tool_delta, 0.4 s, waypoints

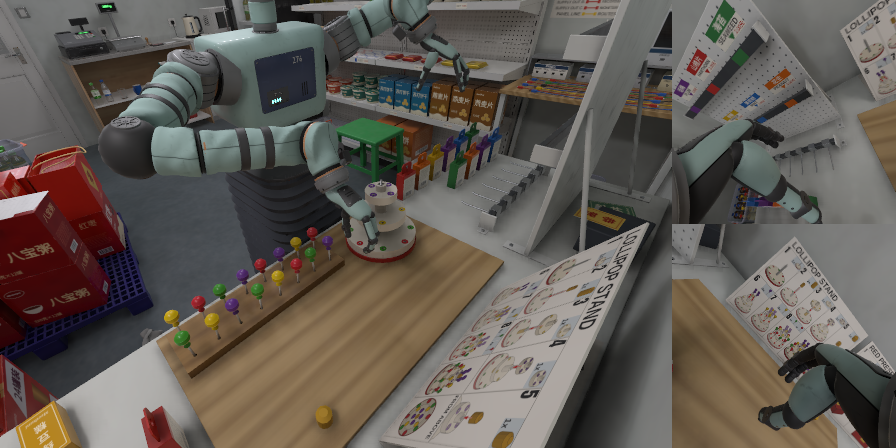R 16 408 482, -2 100 -3, 68 -1 -74, 45, tips 13 10 104, 18 68 106, 3 68 105. L 234 220 804, 0 100 0, -96 0 28, 81, tips 13 10 103, 18 -89 104, 3 -90 105. Base. Camera 577, -4 61 79, 100 7 0

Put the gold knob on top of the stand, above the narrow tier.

R384572555501503522501t500500500i500500500m500500500 L500500500 B500500500
